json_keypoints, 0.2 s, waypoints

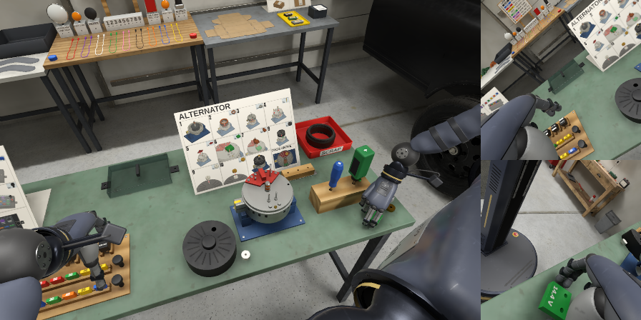R 265 -303 15, 0 0 -100, -18 98 0, 54, tips 15 12 124, 24 82 125, 6 81 125, -10 40 66, -21 39 60. L 459 400 322, 0 0 -100, -94 34 0, 96, tips 15 12 123, 24 -106 124, 6 -106 125, -10 -40 66, -22 -39 59. Base. Camera 101 313 804, 58 -39 -71, -59 -81 -4
{"right": {"points": [264.4, -303.7, 135.1, 271.1, -339.9, 15.0, 257.9, -267.0, 15.2], "thumb": [15.0, 12.4, 123.9], "index": [23.6, 81.6, 125.5], "middle": [6.4, 81.3, 125.1], "ring": [-10.0, 40.4, 66.3], "little": [-21.1, 39.2, 59.5]}, "left": {"points": [459.8, 400.4, 441.8, 404.9, 419.8, 321.9, 514.1, 380.6, 321.7], "thumb": [15.5, 12.2, 123.0], "index": [23.6, -105.8, 124.3], "middle": [6.3, -106.0, 124.9], "ring": [-10.2, -40.4, 66.1], "little": [-21.7, -39.3, 59.5]}, "base": [0.0, 0.0, 0.000]}

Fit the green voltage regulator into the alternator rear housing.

{"right": {"points": [264.6, -303.9, 135.1, 270.3, -334.8, 15.0, 259.1, -272.5, 15.1], "thumb": [15.0, 18.4, 123.9], "index": [23.6, 76.6, 125.5], "middle": [6.4, 76.3, 125.1], "ring": [-10.0, 40.6, 65.6], "little": [-21.7, 39.4, 59.6]}, "left": {"points": [460.1, 400.4, 441.6, 405.2, 419.8, 321.8, 514.3, 380.5, 321.5], "thumb": [15.7, 11.4, 123.4], "index": [23.5, -105.6, 123.9], "middle": [6.2, -106.9, 124.7], "ring": [-10.3, -40.4, 65.4], "little": [-21.2, -38.7, 58.6]}, "base": [0.1, 0.0, 0.000]}
